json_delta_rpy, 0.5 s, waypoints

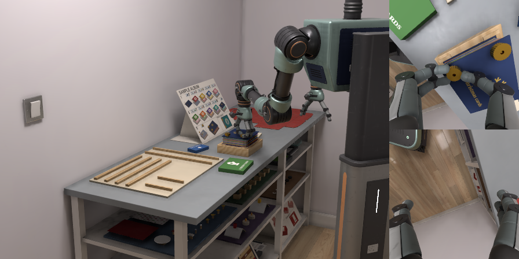R 639 -268 118, 0 -4 -100, 95 32 -1, 126, tips 0 -86 139, 12 85 140, -12 85 140. L 531 194 87, 0 -1 -100, 98 19 0, 17, tips 0 19 130, 12 -15 131, -12 -13 131. Base. Camera -1508 1193 741, 90 -34 -26, -35 -94 0

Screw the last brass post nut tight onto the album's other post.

{"right": {"position": {"x": 0.0, "y": 0.2, "z": 0.1}, "thumb": {"thumb_x": 0.0, "thumb_y": -0.4, "thumb_z": -0.1}, "index": {"index_x": 0.0, "index_y": 0.3, "index_z": 0.3}, "middle": {"middle_x": 0.0, "middle_y": 0.4, "middle_z": 0.3}}, "left": {"position": {"x": -0.5, "y": 2.4, "z": 0.4}, "rotation": {"roll": 0.1, "pitch": 0.1, "yaw": 24.3}, "grip": 0.20, "thumb": {"thumb_x": 0.0, "thumb_y": 5.2, "thumb_z": 0.2}, "index": {"index_x": 0.0, "index_y": -5.9, "index_z": 0.2}, "middle": {"middle_x": 0.0, "middle_y": -5.3, "middle_z": 0.2}}, "base": {"forward": 0.1, "left": -0.1, "turn_left": 0.0}}
